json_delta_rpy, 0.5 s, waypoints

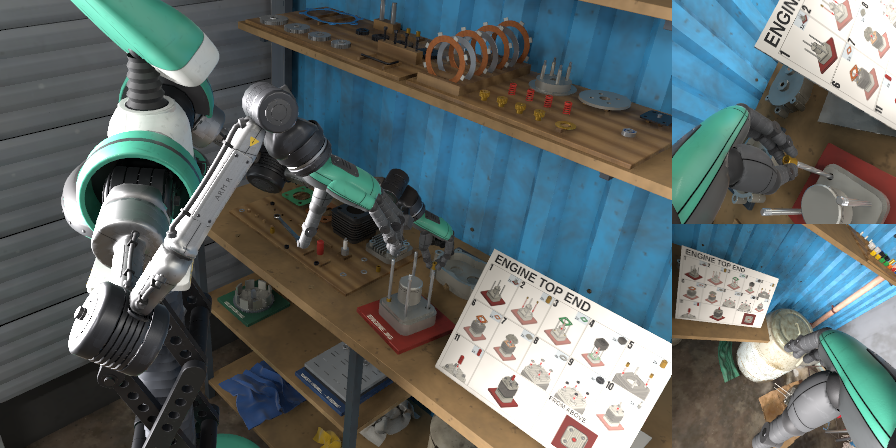R 316 -424 566, 0 0 -100, 100 1 0, 96, tips 15 -12 123, 21 106 124, 4 106 125, -13 107 122, -28 104 102. L 601 46 189, 4 3 -100, -99 10 -3, 3, tips 15 -38 125, 24 -57 125, 7 -55 126, -10 -42 59, -22 -40 53. Base. Camera 194 -1149 1038, 12 84 -52, 99 -12 5

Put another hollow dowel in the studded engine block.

{"right": {"position": {"x": 0.1, "y": 0.3, "z": 0.1}}, "left": {"position": {"x": 0.1, "y": -0.2, "z": -23.0}, "grip": 0.00, "thumb": {"thumb_x": 0.2, "thumb_y": -6.9, "thumb_z": -2.2}, "index": {"index_x": -0.7, "index_y": 3.6, "index_z": -0.8}, "middle": {"middle_x": -0.5, "middle_y": 4.6, "middle_z": -1.8}, "ring": {"ring_x": -0.1, "ring_y": -0.1, "ring_z": 0.0}, "little": {"little_x": 1.1, "little_y": 0.0, "little_z": -0.2}}}
